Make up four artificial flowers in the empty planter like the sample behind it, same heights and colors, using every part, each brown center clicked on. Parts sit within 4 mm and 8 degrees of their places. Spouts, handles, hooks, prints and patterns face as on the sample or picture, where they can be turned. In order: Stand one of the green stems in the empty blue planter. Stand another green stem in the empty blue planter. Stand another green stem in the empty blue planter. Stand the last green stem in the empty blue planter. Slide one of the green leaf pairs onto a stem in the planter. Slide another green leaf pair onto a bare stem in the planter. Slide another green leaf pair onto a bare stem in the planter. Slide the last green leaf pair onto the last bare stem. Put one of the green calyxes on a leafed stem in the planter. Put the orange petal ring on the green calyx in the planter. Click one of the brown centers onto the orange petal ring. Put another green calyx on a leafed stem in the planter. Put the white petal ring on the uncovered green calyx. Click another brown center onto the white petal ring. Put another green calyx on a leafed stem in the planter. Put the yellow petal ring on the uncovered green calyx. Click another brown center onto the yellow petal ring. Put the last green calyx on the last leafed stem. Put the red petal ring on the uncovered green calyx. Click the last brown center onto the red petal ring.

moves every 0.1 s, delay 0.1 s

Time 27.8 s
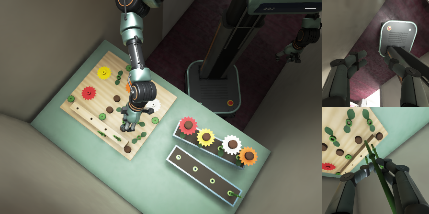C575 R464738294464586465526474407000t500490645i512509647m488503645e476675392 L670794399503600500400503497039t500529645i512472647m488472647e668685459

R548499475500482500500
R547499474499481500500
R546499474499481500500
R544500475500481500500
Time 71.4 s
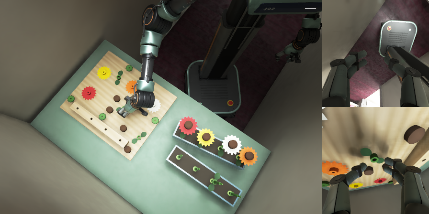C575 R455778326454588510450484415040t500471646i512529647m488528646e495699392 L670794399503600500400503497039t500529645i512472647m488472647e668685459

hold
hold
R496508502t500509500i500492500m500492500
R492515504500499500500t500513500i500488500m500489500
R493516504t500513500i500488500m500488500
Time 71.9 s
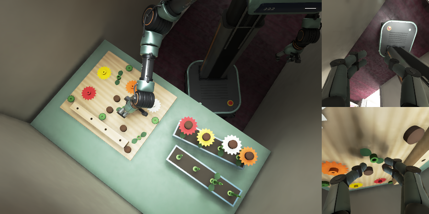C575 R454779326454588510450484415037t500473646i512527647m488526646e496699392 L670794399503600500400503497039t500529645i512472647m488472647e668685459

R498511502t500506500i500495500m500495500
R501506500t500503500i500495500m500495500
Rt500503498i500498499m500499499
R500501500t500506497i500495498m500497499
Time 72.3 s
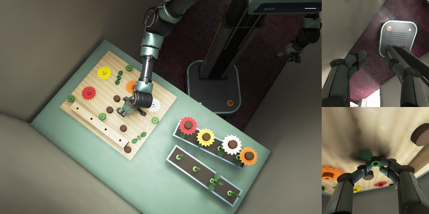C575 R453784326454588509451484414016t500484646i512517647m488516646e497700391 L670794399503600500400503497039t500529645i512472647m488472647e668685459

Rt500509496i500493497m500496498
hold
Rt500507498i500492497m500497499
Rt500506498
